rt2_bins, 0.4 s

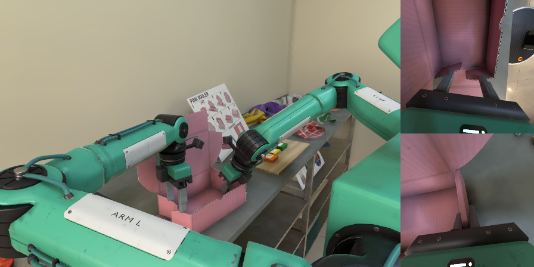R 590 -112 21, 48 2 -88, 4 -100 0, 10. L 565 106 81, -2 0 -100, -99 13 2, 62. Base. Camera 19 464 501, 73 -60 -33, -65 -76 -4

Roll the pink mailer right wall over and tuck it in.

0 128 128 126 128 128 128 238 128 128 128 128 128 128 106 128 128 128
